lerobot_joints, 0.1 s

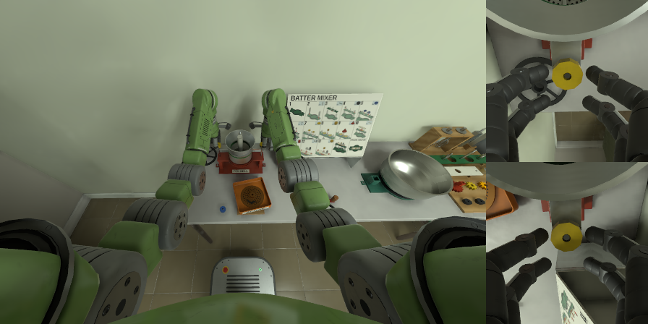R joints -8 37 31 38 131 133 140, 653 -121 190, 0 0 -100, 100 -2 0, 37, tips 18 -26 146, 18 27 147, -18 26 146, -18 -26 147. L joints -6 46 5 61 122 146 125, 652 141 192, 0 0 -100, -100 3 0, 37, tips 19 26 147, 18 -27 146, -18 -26 147, -18 26 146. Torso joints 835. Base. Head 0 55. Camera 109 0 812, 57 0 -82, 0 -100 0
{"right_j1.pos": -7.7, "right_j2.pos": 37.0, "right_j3.pos": 30.6, "right_j4.pos": 37.9, "right_j5.pos": 130.7, "right_j6.pos": 133.4, "right_j7.pos": 139.8, "right_grip.pos": 29, "right_thumb_x.pos": 18.1, "right_thumb_y.pos": -26.2, "right_thumb_z.pos": 146.4, "right_index_x.pos": 18.4, "right_index_y.pos": 26.7, "right_index_z.pos": 147.1, "right_middle_x.pos": -18.4, "right_middle_y.pos": 26.1, "right_middle_z.pos": 146.2, "right_ring_x.pos": -18.4, "right_ring_y.pos": -26.1, "right_ring_z.pos": 146.8, "left_j1.pos": -5.8, "left_j2.pos": 46.0, "left_j3.pos": 4.6, "left_j4.pos": 61.1, "left_j5.pos": 121.6, "left_j6.pos": 145.7, "left_j7.pos": 125.5, "left_grip.pos": 29, "left_thumb_x.pos": 18.6, "left_thumb_y.pos": 26.4, "left_thumb_z.pos": 146.5, "left_index_x.pos": 18.4, "left_index_y.pos": -26.5, "left_index_z.pos": 146.4, "left_middle_x.pos": -18.4, "left_middle_y.pos": -26.0, "left_middle_z.pos": 146.7, "left_ring_x.pos": -18.4, "left_ring_y.pos": 25.9, "left_ring_z.pos": 146.4, "t1.pos": 835.5, "forward.pos": 0.0, "left.pos": 0.0, "turn_left.pos": 0.0, "pan.pos": -0.3, "tilt.pos": 54.7}

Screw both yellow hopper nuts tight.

{"right_j1.pos": -7.7, "right_j2.pos": 37.7, "right_j3.pos": 30.7, "right_j4.pos": 36.5, "right_j5.pos": 131.4, "right_j6.pos": 132.3, "right_j7.pos": 132.3, "right_grip.pos": 29, "right_thumb_x.pos": 18.0, "right_thumb_y.pos": -26.8, "right_thumb_z.pos": 146.4, "right_index_x.pos": 18.4, "right_index_y.pos": 26.5, "right_index_z.pos": 146.3, "right_middle_x.pos": -18.4, "right_middle_y.pos": 26.2, "right_middle_z.pos": 146.1, "right_ring_x.pos": -18.4, "right_ring_y.pos": -26.2, "right_ring_z.pos": 146.9, "left_j1.pos": -5.8, "left_j2.pos": 45.4, "left_j3.pos": 4.3, "left_j4.pos": 62.6, "left_j5.pos": 120.7, "left_j6.pos": 146.7, "left_j7.pos": 133.7, "left_grip.pos": 30, "left_thumb_x.pos": 18.5, "left_thumb_y.pos": 26.6, "left_thumb_z.pos": 146.7, "left_index_x.pos": 18.4, "left_index_y.pos": -26.1, "left_index_z.pos": 146.0, "left_middle_x.pos": -18.4, "left_middle_y.pos": -26.4, "left_middle_z.pos": 146.8, "left_ring_x.pos": -18.4, "left_ring_y.pos": 26.2, "left_ring_z.pos": 146.5, "t1.pos": 835.5, "forward.pos": 0.1, "left.pos": 0.1, "turn_left.pos": 0.0, "pan.pos": -0.2, "tilt.pos": 54.7}
